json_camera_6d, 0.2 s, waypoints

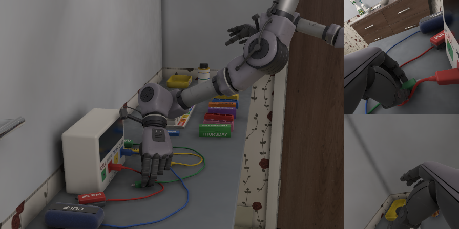R 233 -310 1879, -85 31 42, 22 -51 83, 96, tips 15 -12 123, 26 105 124, 5 106 125, -16 106 122, -40 102 103. L -68 169 1191, -15 97 21, -22 -24 95, 9, tips 15 -33 124, 22 -59 125, 5 -54 125, -11 -40 61, -27 -37 56. Base. Camera 541, -1 -95 -31
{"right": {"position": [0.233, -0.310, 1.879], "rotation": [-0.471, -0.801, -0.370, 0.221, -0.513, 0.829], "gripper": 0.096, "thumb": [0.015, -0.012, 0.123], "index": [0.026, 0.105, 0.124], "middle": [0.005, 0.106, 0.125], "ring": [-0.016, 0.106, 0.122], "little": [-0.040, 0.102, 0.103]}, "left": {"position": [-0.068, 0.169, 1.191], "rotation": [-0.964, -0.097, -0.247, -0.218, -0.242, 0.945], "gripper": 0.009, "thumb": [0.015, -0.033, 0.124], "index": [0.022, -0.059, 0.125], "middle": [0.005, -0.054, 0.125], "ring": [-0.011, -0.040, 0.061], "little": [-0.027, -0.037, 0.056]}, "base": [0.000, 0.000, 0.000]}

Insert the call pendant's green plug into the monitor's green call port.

{"right": {"position": [0.233, -0.310, 1.879], "rotation": [-0.471, -0.801, -0.370, 0.221, -0.513, 0.829], "gripper": 0.096, "thumb": [0.015, -0.012, 0.123], "index": [0.026, 0.105, 0.124], "middle": [0.005, 0.106, 0.125], "ring": [-0.016, 0.106, 0.122], "little": [-0.040, 0.102, 0.103]}, "left": {"position": [-0.069, 0.167, 1.189], "rotation": [-0.966, -0.099, -0.239, -0.210, -0.242, 0.947], "gripper": 0.000, "thumb": [0.018, -0.059, 0.113], "index": [0.021, -0.044, 0.119], "middle": [0.005, -0.042, 0.119], "ring": [-0.011, -0.040, 0.059], "little": [-0.027, -0.037, 0.055]}, "base": [0.000, 0.000, 0.000]}
